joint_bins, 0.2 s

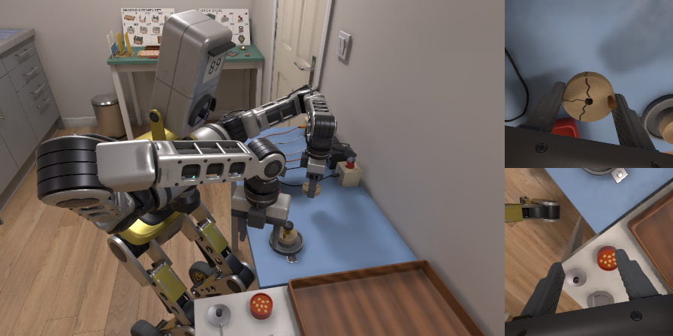R joints 149 25 -124 108 -40 77 132, 351 -91 157, 0 0 -100, 95 31 0, 60. L joints 114 61 -95 123 -71 97 -98, 347 228 84, 0 0 -100, 33 -94 0, 55. Torso joints 231. Base. Camera 568 -480 663, -43 69 -58, 84 54 3

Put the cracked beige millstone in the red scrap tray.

128 128 128 128 128 128 128 138 129 126 132 141 133 126 143 114 128 128 128 128
